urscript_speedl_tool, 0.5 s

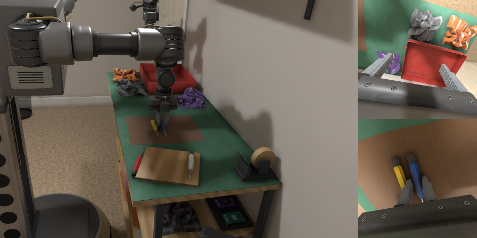R -23 591 1145, 0 100 0, 97 0 25, 22. L -125 311 1538, 0 100 0, -27 0 96, 110. Base. Camera 608, 4 44 90, 100 -8 0

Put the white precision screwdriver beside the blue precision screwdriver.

speedl(in_tool([0.000, -0.002, -0.036, 0.00, 0.00, 0.00]), a=5) # right
rq_move(203) # right
speedl(in_tool([0.000, 0.000, 0.000, 0.00, 0.00, 0.00]), a=5) # left
rq_move(0) # left
set_base([0.000, 0.000, 0.000])
